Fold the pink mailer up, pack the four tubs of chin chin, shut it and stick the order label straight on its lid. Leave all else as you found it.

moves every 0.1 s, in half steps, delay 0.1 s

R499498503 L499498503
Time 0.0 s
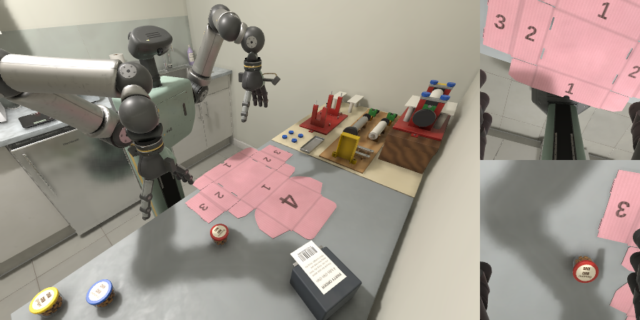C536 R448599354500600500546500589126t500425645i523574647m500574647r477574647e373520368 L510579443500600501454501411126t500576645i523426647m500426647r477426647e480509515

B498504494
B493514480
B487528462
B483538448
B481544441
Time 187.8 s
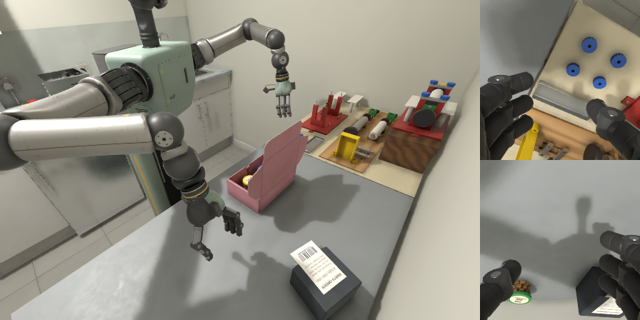C536 R486619327529593479563498578073t500454645i523545647m500545647r477545647e393542331 L553605494517597485536508593049t500534645i523467646m500467647r477467646e513525573

R542500413496504497500
R541500413496504497500
R541500411497504499500
R541500411497504499500
R543500414497504499500
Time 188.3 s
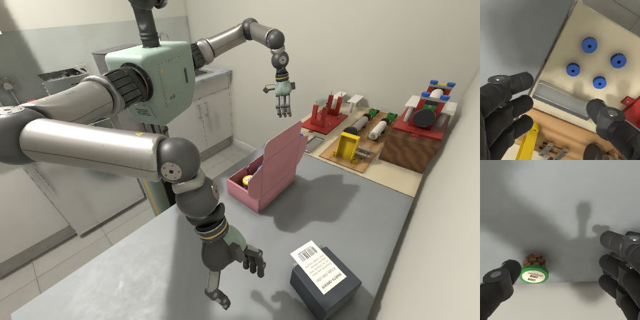C536 R498620302529593476565499576073t500454645i523545647m500545647r477545647e404538331 L553605494517597485536508593049t500534645i523467646m500467647r477467646e513525573

R542500413497504499500
R542500413496504497500
R541500413496504497500
R537498420497504499500
R523498450
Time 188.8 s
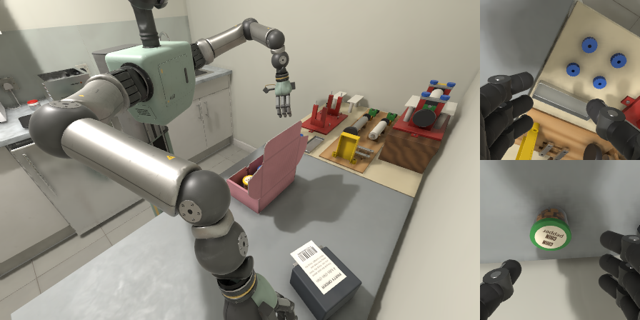C536 R510621277528592474568500573073t500454645i523545647m500545647r477545647e424538334 L553605494517597485536508593049t500534645i523467646m500467647r477467646e513525573

R507496483
R496496500499502498500
hold
R496500502t500501500i500499500m500499500r500499500
R497530504
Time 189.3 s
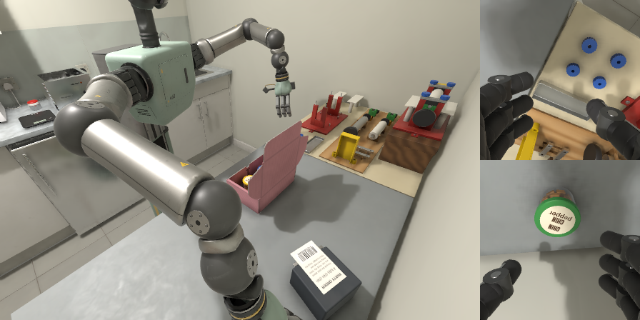C536 R512620272529592473569500572073t500454645i523545647m500545647r477545647e432539336 L553605494517597485536508593049t500534645i523467646m500467647r477467646e513525573

R496564505
R495566503499502498500
R495552503t500504500i500498500m500498500r500498500
R495542503t500501500i500499500m500499500r500499500
R497536504t500504500i500496500m500496500r500496500
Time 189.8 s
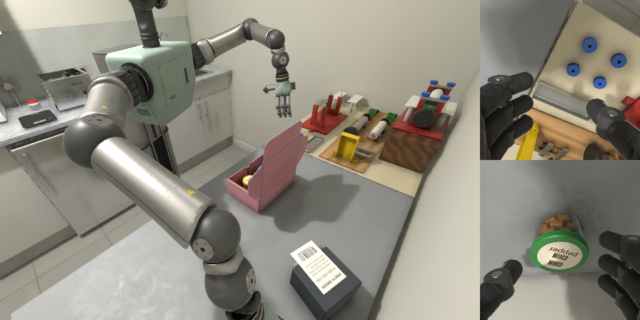C536 R511635273529592473570500572070t500456645i523543647m500543647r477543647e432546336 L553605494517597485536508593049t500534645i523467646m500467647r477467646e513525573

R500522504t500506500i500493500m500493500r500493500
R499508503t500509500i500490500m500490500r500490500
Rt500511500i500489500m500489500r500489500
Rt500502500i500499500m500499500r500499500
Rt500506499i500497499m500497499r500497499
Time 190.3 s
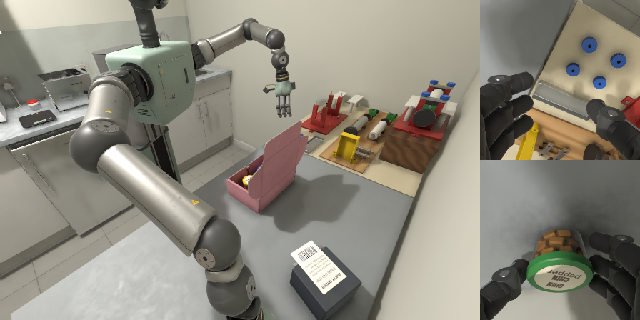C536 R511640273529592473570500572052t500464645i523533647m500533647r477533647e433549336 L553605494517597485536508593049t500534645i523467646m500467647r477467646e513525573

Rt500509498i500497499m500495499r500497499
Rt500511498i500495499m500494499r500495499
Rm500494499
Rt500509499i500495500m500490499r500495500
Rm500488499
Rt500509499r500495500
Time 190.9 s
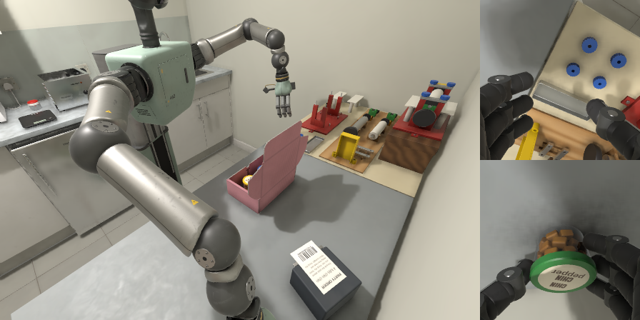C536 R511640273529592473570499572049t500468645i523529646m500535647r477530646e433549336 L553605494517597485536508593049t500534645i523467646m500467647r477467646e513525573

Rt500510498
R497498504
R498496505
R498496505
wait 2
R499464503
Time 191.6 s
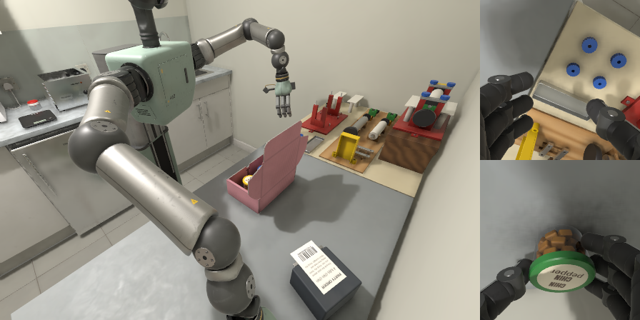C536 R511640273529592473570500572049t500468645i523528646m500534647r477529646e433549336 L553605494517597485536508593049t500534645i523467646m500467647r477467646e513525573

R499432503498498501500e497464499
R499416503e498456501
R497418506
R488432524
R477446546
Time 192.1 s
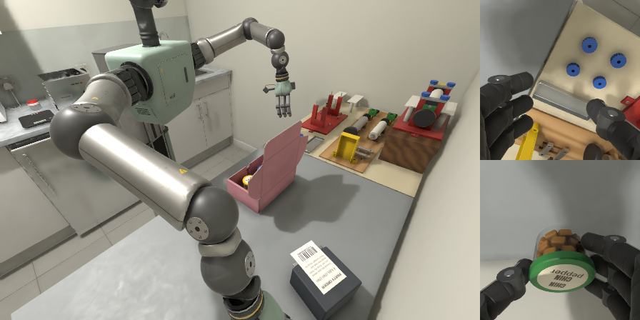C536 R511622274529592472569500573049t500468645i523528646m500534647r477529646e430540335 L553605494517597485536508593049t500534645i523467646m500467647r477467646e513524573

R465470570
R456490588
R453498599
R453498599
R456498597503500501500
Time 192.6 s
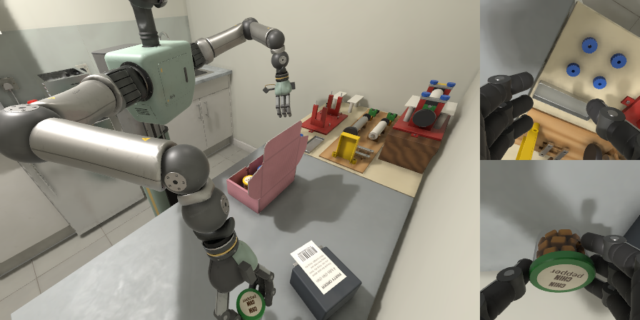C536 R501617295529591472569501572049t500468645i523528646m500534647r477529646e410538331 L553605494517597485536508593049t500534645i523467646m500467647r477467646e513525573

R454500598
R454498598
R454498598
R453498599
R453498597
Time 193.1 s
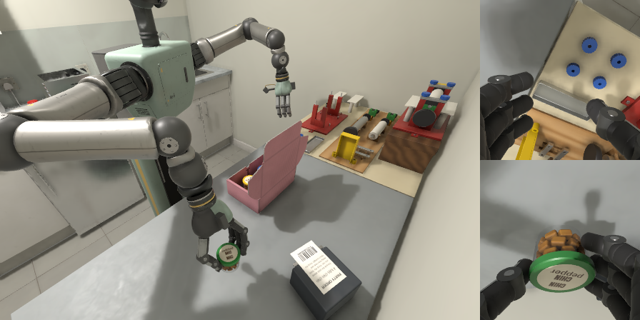C536 R488617322529592472569500572049t500468645i523528646m500534647r477529646e397541331 L553605494517597485536508593049t500534645i523467646m500467647r477467646e513525573

R453500597
R454500598e498492501
R454498598e509486500
R459496594e524486499
R474498593e548472497
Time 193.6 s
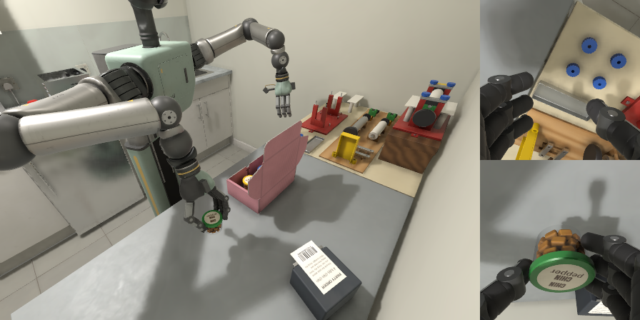C536 R476617348529592473569500572049t500468645i523528646m500534647r477529646e394541331 L553605494517597485536508593049t500534645i523467646m500467647r477467646e513525573

R493500587e578456502
R519500580e606434512
R540498576e626418529
R561498570e632420546
R575498567e627444553
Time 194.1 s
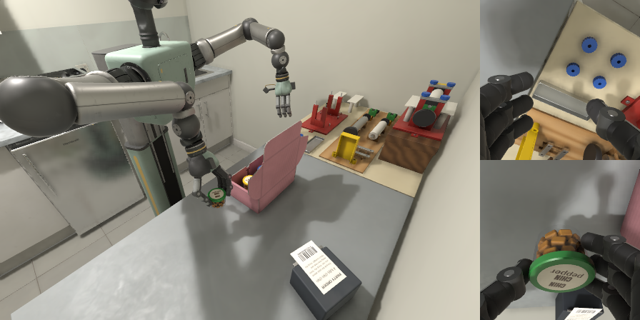C536 R480617371529592473569500572049t500468645i523528646m500534647r477529646e417527334 L553605494517597485536508593049t500534645i523467646m500467647r477467646e513525573

R582498566e618466558
R580498567e606480560
R580498567e597476569
R581498564e585470577
R582496563e577480575
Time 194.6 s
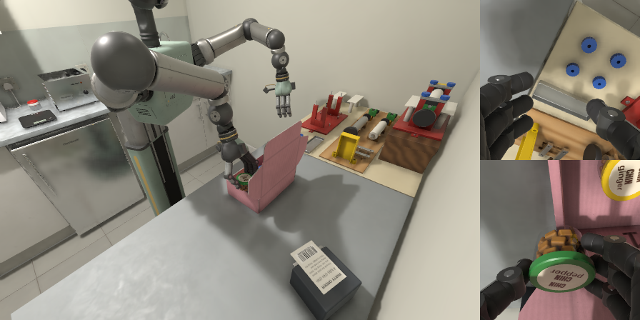C536 R503617389528592473569500572049t500468645i523528646m500534647r477529646e449516351 L553605494517597485536508593049t500534645i523467646m500467647r477467646e513525573

R575496558e565498563
R544498538e538502539
R513500511
hold
hold
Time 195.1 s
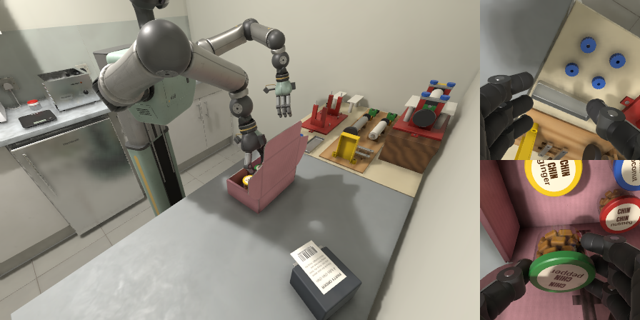C536 R517617399528592473569500572049t500468645i523528646m500534647r477529646e463513365 L553605495517597485536508593049t500534645i523467646m500467647r477467646e513525573

hold
hold
hold
R498500496
hold
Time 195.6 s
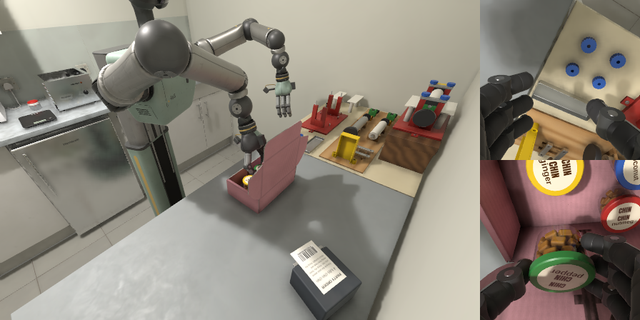C536 R516617399529592473569500573049t500468645i523528646m500534647r477529646e462513365 L553605495517597485536508593049t500534645i523467646m500467647r477467646e513525573

R496498497
hold
hold
R503532496
R506566495
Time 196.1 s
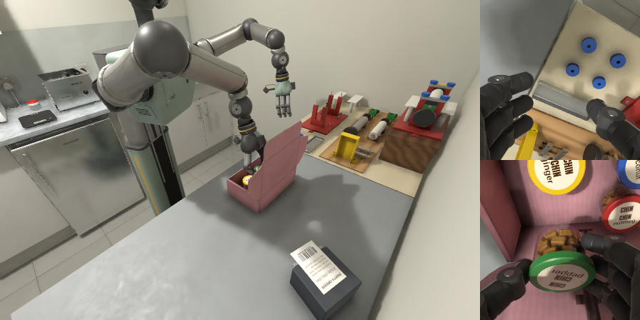C536 R516618398529592473569499573049t500468645i523528646m500534647r477529646e462513365 L553605495517597485536508593049t500534645i523467646m500467647r477467646e513525573

R504572495
R501560497
R496550500
R496542500e513526504
R497528499e509516504
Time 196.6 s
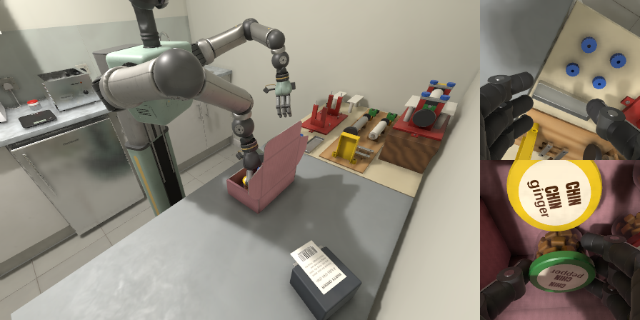C536 R517636398528592473569500572049t500468645i523528646m500534647r477529646e468525365 L553605495517597485536508593049t500534645i523467646m500467647r477467646e513525573

R497520499t500507499m500492499
R497510499t500503500i500499500m500497500r500499500
Rt500499500i500501500m500501500r500501500
hold
Ri500502500m500501500r500502500
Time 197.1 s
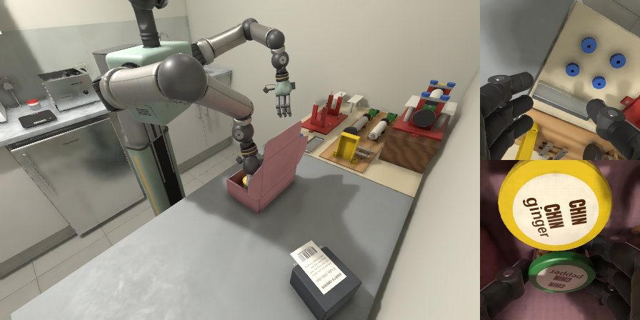C536 R517639397529592473569500572051t500466645i523528646m500535647r477530647e469528366 L553605495517597485536508593049t500534645i523467646m500467647r477467646e513525573

Rt500499500i500502500m500501500
Rt500497500i500504500m500503500r500503500
Rt500493500i500509500m500507500r500508500
Rt500492500i500510500r500509500
Rt500494500
hold
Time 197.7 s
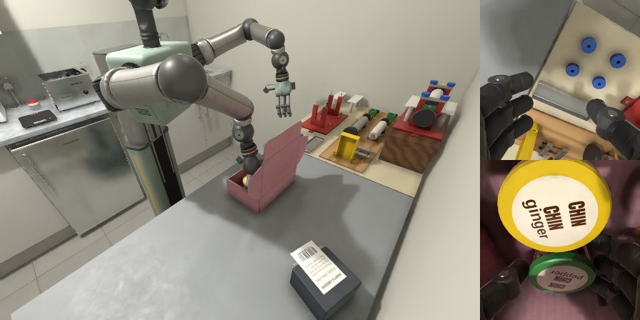C536 R518640398529592473569500572062t500461645i523536646m500540647r477536647e469528366 L553605495517597485536508593049t500534645i523467646m500467647r477467646e513525573

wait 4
Rm500500499
hold
hold
R497472499
R496442500t500498500i500502500m500502500r500502500
R490420498499500498500t500495500i500505500m500505500r500505500
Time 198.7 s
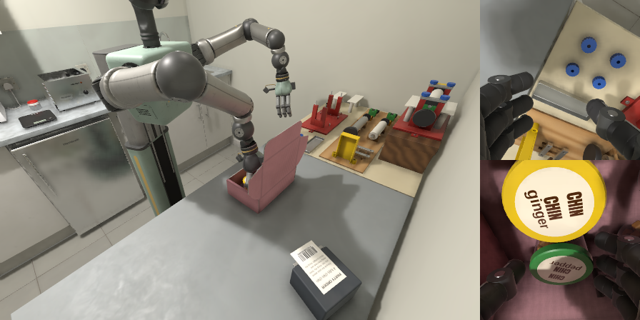C536 R518635397529592473569499572067t500458645i523540646m500542646r477540647e469526365 L553605495517597485536508593049t500534645i523467646m500467647r477467646e513525573

R480414497t500502500i500498500m500498500r500498500e466444486
R460428480504498500500t500505500i500495500m500494500r500495500e444452466
R439446462508498503500t500505500i500495500m500490500r500495500
R423462448511498503500t500505500i500495500m500495500r500495500
R418470441513498504500t500505500i500495500m500495500r500495500
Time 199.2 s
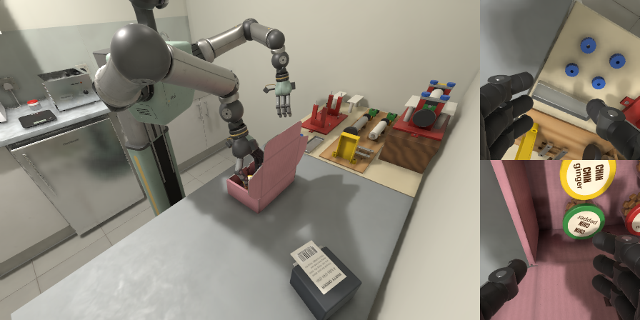C536 R507617392529593477568497573060t500460645i523538646m500537646r477538647e455514357 L553605495517597485536508593049t500534645i523467646m500467647r477467646e513525573

R415474441513498504500t500505500
R414472443511498503500t500503499i500499500r500499500e369522435
R415472445512498505500t500501500i500499500m500499500r500499500e364532447
R421476449512498505500t500502500i500499500m500499500r500499500e368544458
R452486469t500506499i500497500m500497500r500496500
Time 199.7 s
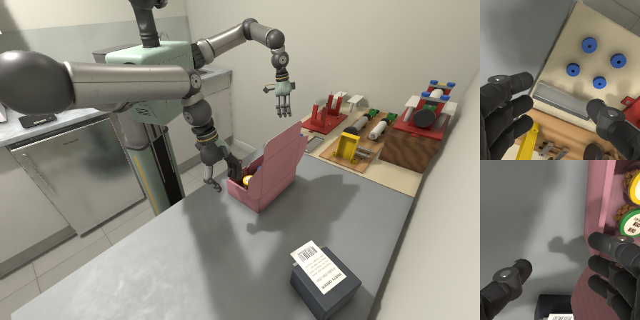C536 R485609376526596490566490574052t500464645i523534646m500534646r477534647e418519337 L553605495517597485536508593049t500534645i523467646m500467647r477467646e513525573

Rt500501500i500499500m500499500r500499500
R500498500
hold
hold
R498490501e503492501 L496488500e501492497
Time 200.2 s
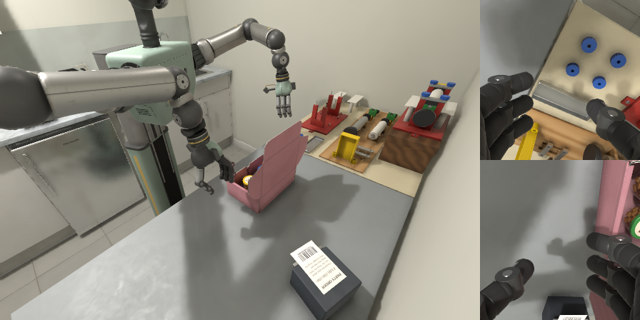C536 R481608373525596491566490574049t500466645i523533646m500533646r477533647e408524334 L553605495517597485536508593049t500534645i523467646m500467647r477467646e513525573

R498476501e502480499 L496474500e501478497
R498460501e502466499 L496462502e503466496
R496450502e500458500 L498452501e503460496
R498454501e500458500 L498454501e503460496
R498462501e503462501 L498460501e503462496
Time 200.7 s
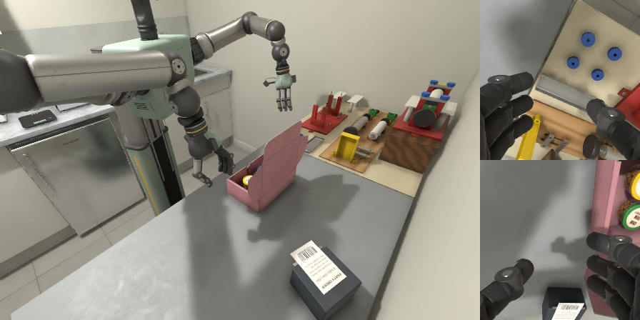C536 R481599373526596491566489574049t500466645i523533646m500533646r477533647e407517334 L553596494517597485536508593049t500534645i523467646m500467647r477467646e512518573

R498466501e504464500 L498466501e503464496
R498466501e504464500 L498466501e503466496
R498462501e503462501 L498462501e503464496
R498462501e502464499 L496462502e503464496
R496464502e502462499 L496462502e504464498
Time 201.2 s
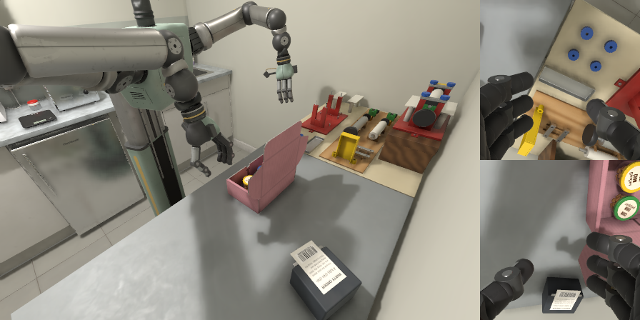C536 R481589373526596491566489574049t500466645i523533646m500533646r477533647e407507334 L553586494517597485536508593049t500534645i523467646m500467647r477467646e512508573

R498464501e504460500 L498464501e504464498
R498470501e506464499 L498472501e504466495
R499484503e504478500 L498486501e505480497
Re504490500
hold
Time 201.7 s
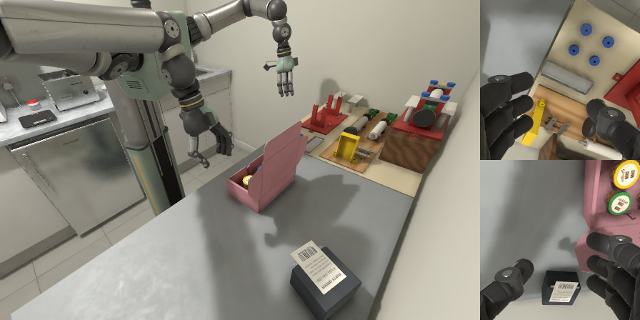C536 R481583374525596491566489574049t500466645i523533646m500533646r477533647e408498334 L553580494517597485536508593049t500534645i523467646m500467647r477467646e513499573

hold
hold
hold
B499503494
B498508480
R496498502 B497515464
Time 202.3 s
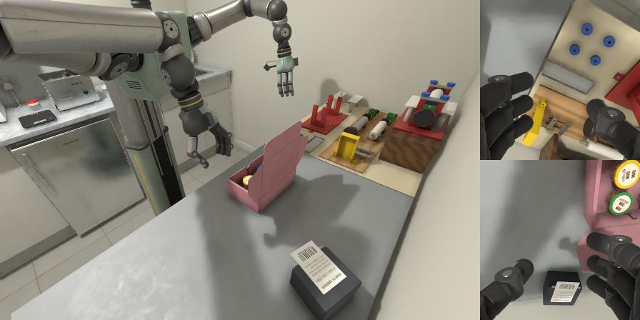C536 R479583373525596491567489573049t500466645i523533646m500533646r477533647e407498335 L553580493517597485537508592049t500534645i523467646m500467647r477467646e513499572

B496521450
B495525440
B495527435
B495529432
B495528434
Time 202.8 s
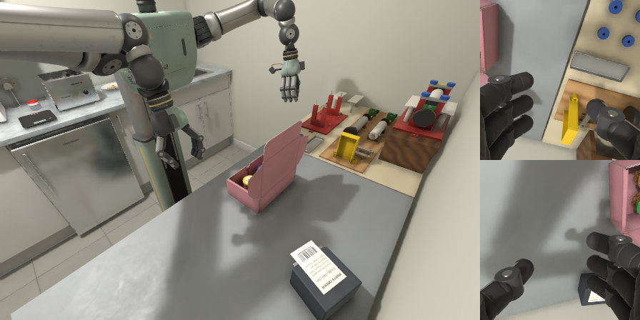C536 R457583373523596485581489557049t500466645i523533646m500533646r477533647e381498348 L555579474513597481556508582049t500534645i523467646m500467647r477467646e531499561

B495525439
B496520450
B497515462
B498509478
hold
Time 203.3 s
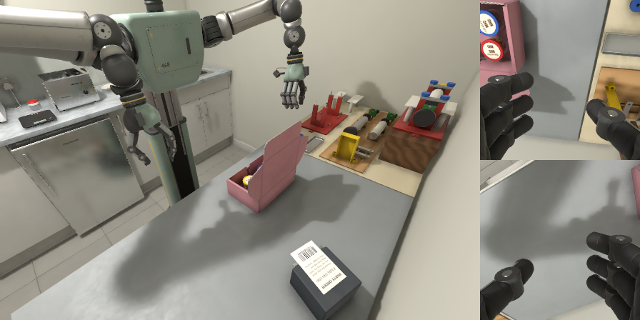C536 R439582376520596481591490541050t500466645i523533646m500533646r477533647e357498369 L554580457509597479571508570049t500534645i523467646m500467647r477467646e548499545

hold
hold
hold
hold
hold
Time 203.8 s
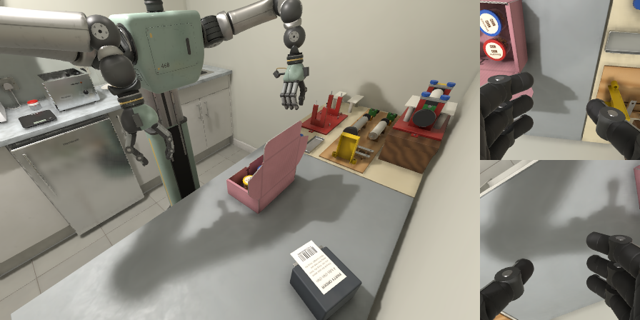C536 R438583376519596481591490540050t500466645i523533646m500533646r477533647e356498370 L554580456509597479571508570049t500534645i523467646m500467647r477467646e549499544

R522496500512508498500t500503500i500498500m500497500r500497500 L497506499493514499500t500497500i500502500m500503500r500502500
R546494497526518498500t500506500i500494500m500494500r500494500 L495512496483526498500t500494500i500506500m500506500r500506500
R555494496532520497500t500509500i500491500m500491500r500490500 L498516496481530499500t500490500i500509500m500510500r500509500
R555494498532520497500t500505500i500490500m500494500r500495500 L498516496481532499500t500499500i500503500m500503500r500503500
R555494496532520497500t500505500i500496500m500495500r500495500 L495514496480532497500t500495499i500502500m500502500r500502500
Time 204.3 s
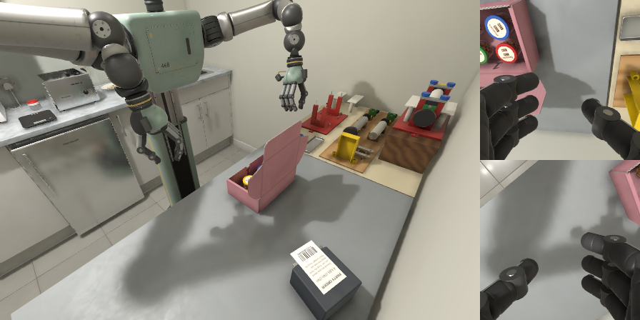C536 R448582376520598497595482526037t500472645i523526646m500527646r477526647e361497369 L553582455505594467583514554037t500528645i523474646m500474647r477473646e549503551

R552494496532520497500t500502500m500499500r500499500 L493514495478530498500t500498500i500501500m500501500r500501500
R550494496529520496500t500504499i500500499m500498500r500497500 L495514494479530499500t500495500i500504500m500505500r500504500
R552496496529520496500t500501500i500499500m500499500r500499500 L495516496481530499500t500496500i500504500r500504500
R552496496531520495500t500501500i500500501e539504493 L497516495481530499500t500499500i500501500m500501500r500501500
R551496494531520495500t500504499i500498500m500498499r500498499 L495516494481532499500t500495499i500502500m500502500r500502500
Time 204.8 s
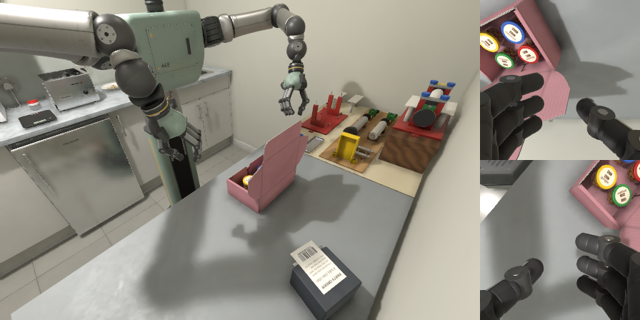C536 R463581375524594522597475501031t500475645i523523646m500523646r477523647e371498366 L552587453494586450595520524029t500524645i523477646m500478647r477477646e548512562

R549496495530520498500t500501500i500499500m500499500r500498500 L495514494481532499500t500499500i500501500r500501500
R550496496532520497500t500501500r500499500 L495514494481530499500t500498500
R552494496531520495500t500504499i500497500m500498500r500497500 L495516494480530497500t500494498i500503499m500504499r500503499
R552496496531520495500t500501500i500499500m500499500r500499500 L496516493480530497500t500501500i500499500m500501500r500499500e501510497
R550496496529520496500t500503500i500499500m500499500r500498500 L498514492481530499500t500501500i500501500m500499500r500501500e504506491
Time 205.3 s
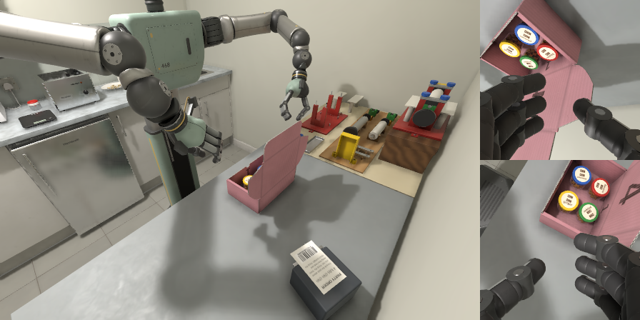C536 R478580373533583544594476475026t500478644i523521646m500522646r477520646e380502364 L551591450479576439598520491022t500520644i523479646m500480646r477479646e547517566

R551496498529520496500t500499501r500501500 L501514488481532499500i500500501
R550496496531520495500 L509514482481532499500
R550496496532520497500 L518514475481530499500
R550498496530520498500 L528514467481530499500t500501501
R550498496529520496500 L533512465482532500500
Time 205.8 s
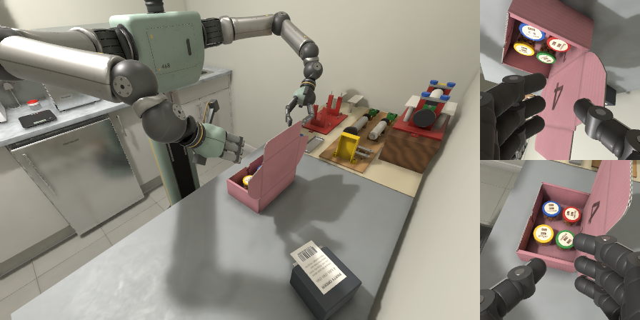C536 R493579373545567559586485452026t500478645i523521646m500521646r477521646e388511362 L553595445461565435590514460026t500522644i523479647m500479647r477479646e549519560

R551498498531522495500 L536510461482532500500
R551496498531522495500e521544498 L538510460481530499500
R550496496531520495500 L540512459481530499500
R546496498529518496500 L536510461482528500500
R527500500517512498500 L519506476488518499500
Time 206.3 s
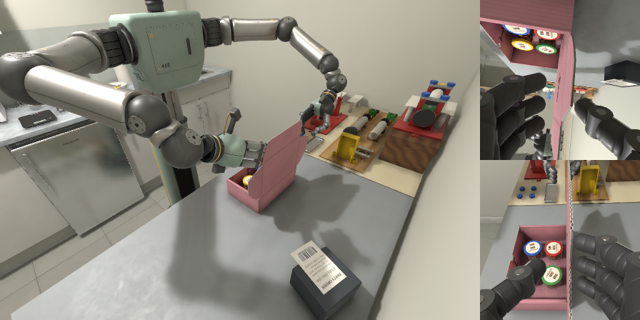C536 R508578372559546566575499434026t500478645i523521646m500521646r477521646e394523362 L564598433441554440574505433027t500523645i523479647m500479647r477479646e553523537

hold
R496494505
R495494507500500500500
R497498504
hold
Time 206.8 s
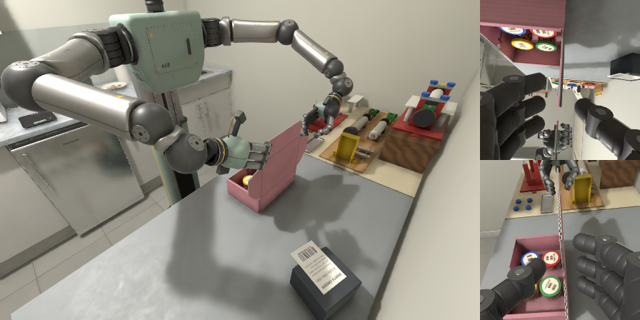C536 R510577372561543566573502431026t500478645i523521646m500521646r477521646e395527362 L566598432439552441570502429027t500523645i523479647m500479647r477479646e553526529

L501500497
R500502500 L500500500
hold
R497498504
hold
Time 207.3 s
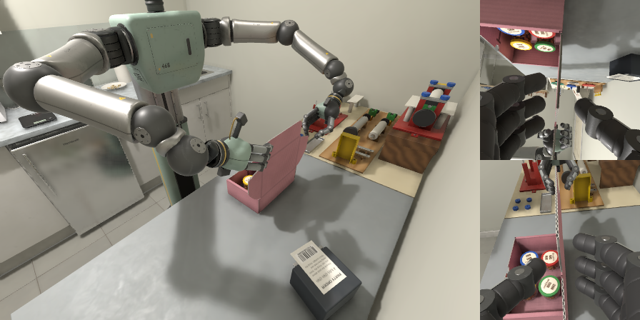C536 R511578371561543566573502431026t500478645i523521646m500521646r477521646e395527362 L566599431439552441570502429027t500523645i523479647m500479647r477479646e553526529

L498498501
R504502507t500503500i500497500m500497500r500497500 L492504493t500497500i500503500m500503500r500502501
R513508516t500503499i500499500m500499500r500499500 L482512482t500496499i500502499m500501500r500501500
R518512522502500499500t500509497i500496499m500496499r500496499 L474518475503500501500t500490497i500505499m500505499r500504499
R521512523t500501500i500499500m500499500r500499500 L471520475t500498500i500502500m500502500r500502500
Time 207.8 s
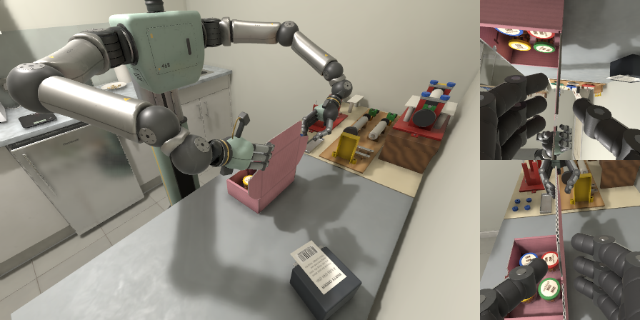C536 R513579374561543567573503431022t500480645i523519646m500520646r477519646e396528362 L564601429439552441570502429023t500521645i523481646m500480646r477480646e553527528

R521510523t500503499i500498500m500499500r500498500 L471520475t500496499i500502500m500502500r500502500
R520512526500502500500t500508498i500496499m500496499r500495499 L471520475t500503501i500500501
R515510519t500499501i500501501m500501501r500501501 L476514481
R505502509500500500500t500496502i500501501m500500501r500501501 L486506491501500502500i500499500
R499498503i500502501r500502501
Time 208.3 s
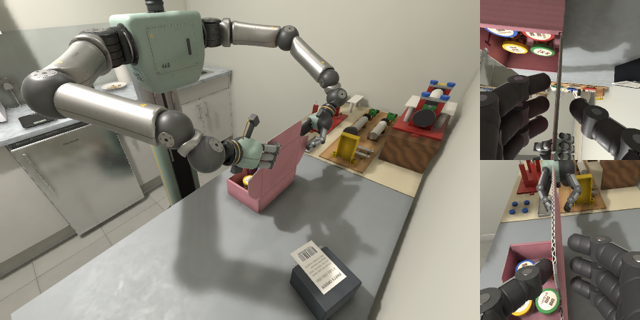C536 R518583379562542566572503431015t500485643i523517646m500518646r477517646e400532363 L558606422438553442570504429019t500519644i523482647m500482646r477482646e552531523

hold
Rt500503500i500496500m500497500r500496500 Lt500497500i500504500m500503500r500503500
Rt500505500i500495500m500495500r500495500 Lt500496500i500505500m500504500r500504500
Rt500505500i500495500m500495500r500494500 Lt500496500m500504500r500504500
Rt500505500i500494500m500495500r500494500 Lt500496500i500505500m500504500r500504500
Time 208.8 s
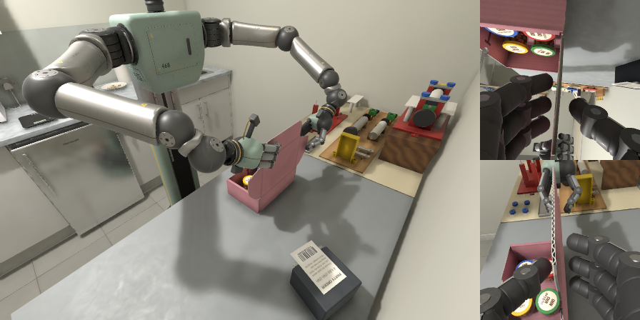C536 R518583379562542567572503431014t500484645i523514647m500515647r477514647e401532363 L557606422438553442570504429014t500517645i523485647m500485646r477485646e552531523

Rt500505500i500495500m500494500r500494500 Lt500496500i500505500m500504500r500504500
Rt500505500i500494500m500494500r500494500 Lt500496500i500505500m500504500r500504500
Rt500505500i500494500m500494500r500494500 Lt500496500i500505500m500505500r500504500
Rt500505500i500495500m500494500 Lt500496500i500501500m500505500r500504500
Rt500504498i500498499m500498499r500497499 Lt500496500m500505500r500504500
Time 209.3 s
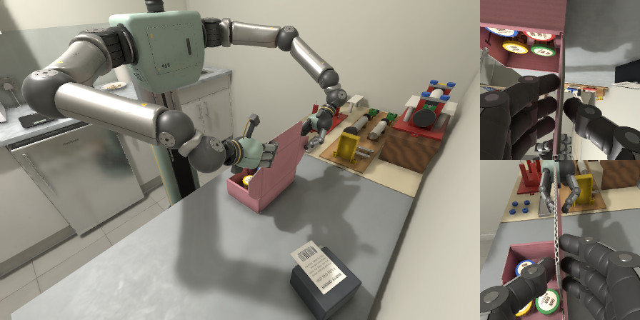C536 R518583379562542567572503431001t500489645i523507647m500508647r477507648e401531363 L557606422438553442570504429004t500512645i523491647m500491647r477490646e552531523

Rt500512494i500495497m500495497r500494497 Lt500496500m500501500r500505500
Rt500519489i500491495m500491495r500490494 Lt500498499i500502499m500502499r500501499
Rt500520489i500489495m500490495r500489494 Lt500490495i500507497m500506497r500505497
Rt500520489i500489495m500490495r500488494 Lt500483491i500511496m500511495r500509495
Rr500488495 Lt500481490i500511496m500512495r500510496
Lr500510496
hold
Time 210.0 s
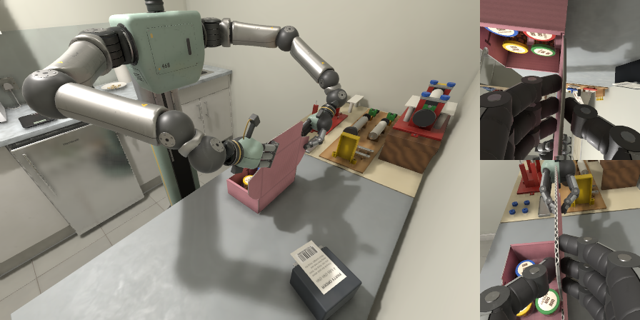C536 R518583379562542567572503431000t500491644i523507646m500506646r477506647e401532363 L557606422438553442570504429000t500509644i523493646m500493646r477493646e552531523

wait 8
R495496503
R495494503
hold
hold
R492498506489500488500
R489500510479500477500
